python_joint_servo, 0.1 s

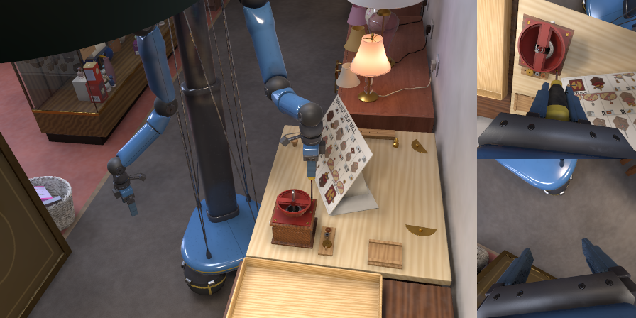R joints 78 -10 71 0 -62 0, 131 -449 726, 0 0 -100, 98 22 0, 94. L joints -3 31 78 0 -109 65, 612 187 1055, 1 0 -100, -88 47 -1, 30. Torso joints 831. Base. Camera 1761 -362 2111, -76 20 -61, 33 94 -10
right.servo_j([1.353, -0.168, 1.247, 0.000, -1.075, -0.005])
right.gripper.move(0.094)
left.servo_j([-0.052, 0.547, 1.368, 0.004, -1.908, 1.130])
left.gripper.move(0.030)
torso.move(0.831)
base.move(0.000, 0.000, 0.000)

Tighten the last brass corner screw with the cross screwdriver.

right.servo_j([1.351, -0.169, 1.249, -0.001, -1.076, -0.002])
left.servo_j([-0.051, 0.543, 1.365, 0.005, -1.901, 0.608])
left.gripper.move(0.000)
